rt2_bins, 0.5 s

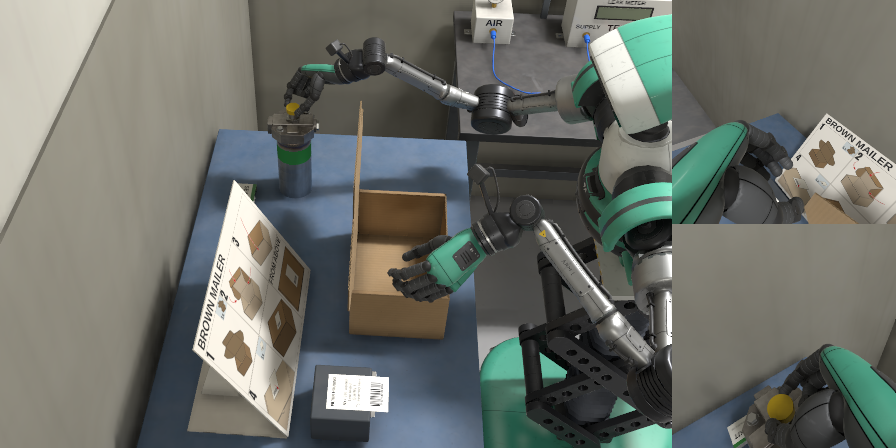R 737 -252 249, 51 44 -74, 65 -76 0, 14, tips 15 26 124, 15 68 125, 6 44 66, -10 42 59, -22 41 53. L 489 319 372, 70 -33 -63, -42 -91 0, 31, tips 15 -24 124, 21 -70 125, 4 -70 126, -12 -71 122, -27 -73 109. Base. Camera 536 1269 1433, 5 -70 -71, -100 -7 1

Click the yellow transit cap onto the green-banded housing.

0 128 128 119 128 128 128 255 128 128 128 128 128 128 128 128 128 128 128 128 128 128 128 128 128 128 128 128 128 173 128 128 128 128 128 128 128 128 128 128 128 128 128 128 128 128 128 128
